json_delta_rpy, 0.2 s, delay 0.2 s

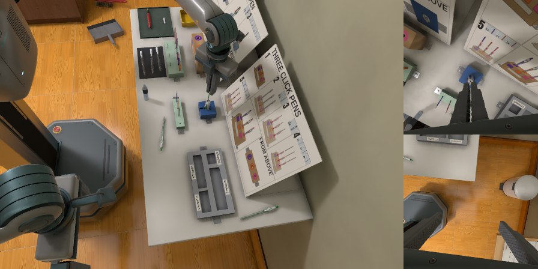R 346 -534 287, 0 0 -100, 0 -100 0, 128. L 691 -72 136, 1 0 -100, 68 -73 1, 4. Camera 528 -656 922, 12 46 -88, 99 -11 8

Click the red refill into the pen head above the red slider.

{"left": {"position": {"x": -0.4, "y": 0.4, "z": 3.9}, "grip": 0.11}}
